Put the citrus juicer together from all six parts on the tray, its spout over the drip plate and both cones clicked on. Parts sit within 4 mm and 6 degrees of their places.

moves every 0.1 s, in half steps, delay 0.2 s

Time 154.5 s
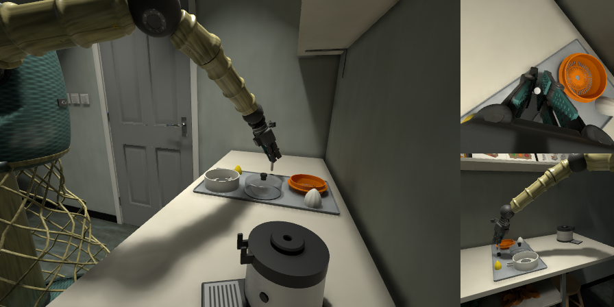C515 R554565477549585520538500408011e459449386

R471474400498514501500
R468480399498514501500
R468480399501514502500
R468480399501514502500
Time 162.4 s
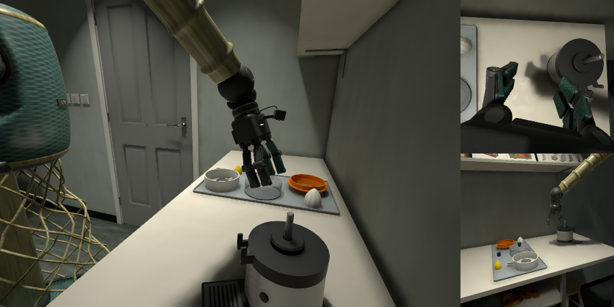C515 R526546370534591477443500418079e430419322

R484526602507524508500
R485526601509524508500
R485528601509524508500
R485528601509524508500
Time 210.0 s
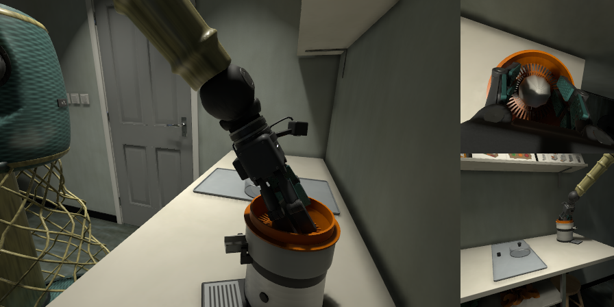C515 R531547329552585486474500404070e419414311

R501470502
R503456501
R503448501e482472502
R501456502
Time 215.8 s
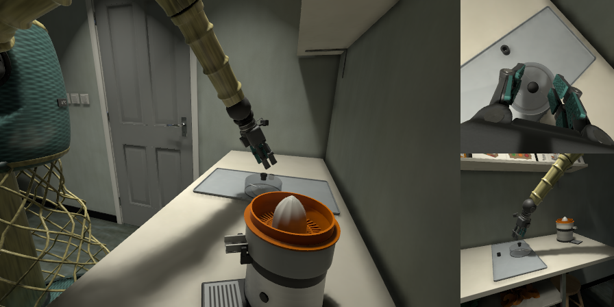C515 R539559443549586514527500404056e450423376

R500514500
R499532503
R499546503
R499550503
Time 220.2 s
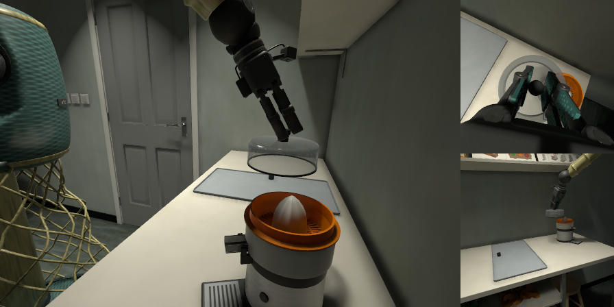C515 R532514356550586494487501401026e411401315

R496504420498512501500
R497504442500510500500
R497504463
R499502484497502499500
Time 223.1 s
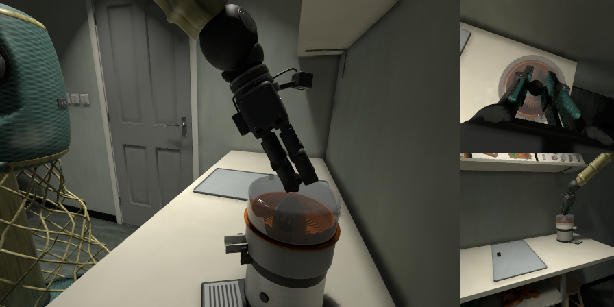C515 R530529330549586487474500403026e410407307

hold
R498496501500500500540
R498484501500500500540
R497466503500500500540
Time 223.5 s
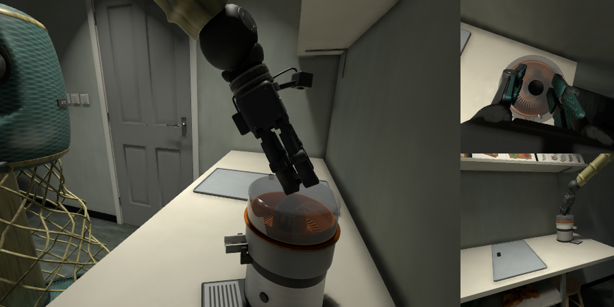C515 R530529330549586487474500403050e410407307

R483444507500500500526
R464432511
R442434516
R427446521e439452494
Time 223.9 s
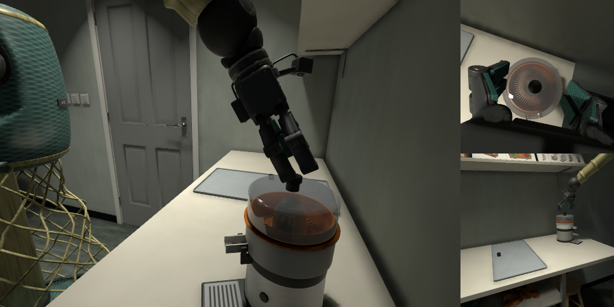C515 R529522330549586487474500403110e406405305

R429458520
R440466517499500503500
R457478511
R475486506
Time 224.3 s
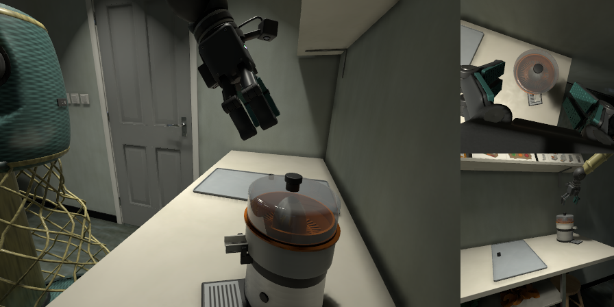C515 R515510334550586487474501403112e393395303

R489494504
hold
R499500503
hold
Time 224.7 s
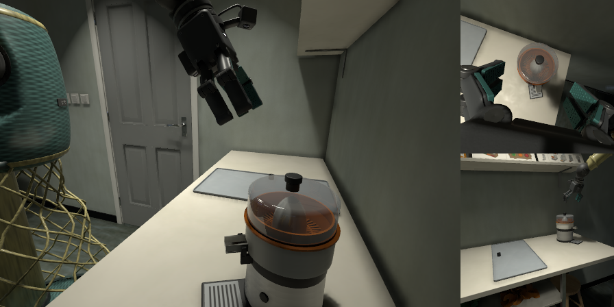C515 R509506336549586487474500404112e387392303

hold
hold
hold
hold
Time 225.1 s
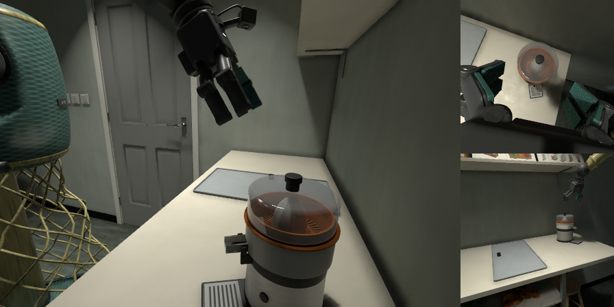C515 R509506336548586487474500404112e387392303

hold
hold
hold
hold
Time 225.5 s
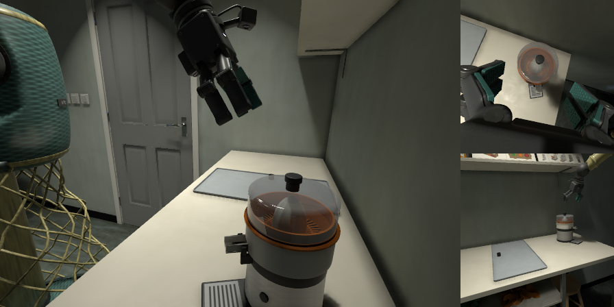C515 R509506336548586487474500404112e387392303

done
